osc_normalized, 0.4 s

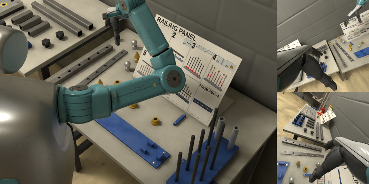R 479 -330 317, -4 13 -99, 95 30 0, 96, tips 15 -12 123, 21 106 124, 4 106 125. L 478 151 407, -14 -21 -97, -82 57 0, 96, tips 15 12 123, 21 -106 124, 4 -106 125. Base. Camera -588 -385 1117, 69 -3 -73, -4 -100 0

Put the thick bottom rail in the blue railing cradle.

[0.032, 0.017, -0.038, 0.000, 0.000, 0.014, -1.00, 0.001, 0.019, 0.006, 0.013, -0.038, 0.007, 0.012, -0.019, 0.000, 0.036, -0.058, -0.025, 0.000, 0.000, 0.055, -1.00, 0.000, -0.019, 0.006, 0.000, 0.019, 0.006, 0.000, 0.019, 0.000, 0.000, 0.000, 0.000]
